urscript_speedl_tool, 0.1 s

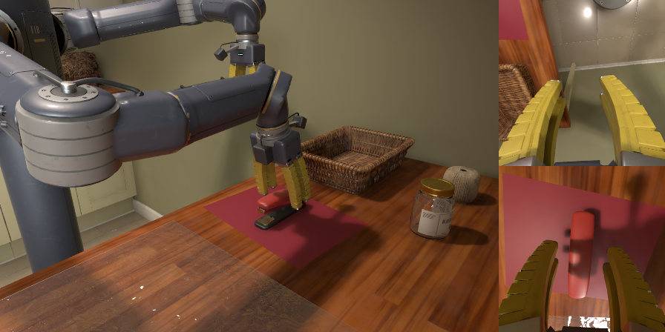R 70 347 686, 17 97 17, 71 1 -71, 71. L -7 206 1027, 0 100 0, -73 0 69, 55. Camera 397, -1 38 93, 100 1 0

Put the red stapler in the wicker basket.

speedl(in_tool([-0.020, -0.001, 0.090, 0.00, 0.00, 0.00]), a=5) # right
rq_move(93) # right
speedl(in_tool([0.000, 0.000, 0.000, 0.00, 0.00, 0.00]), a=5) # left
rq_move(130) # left
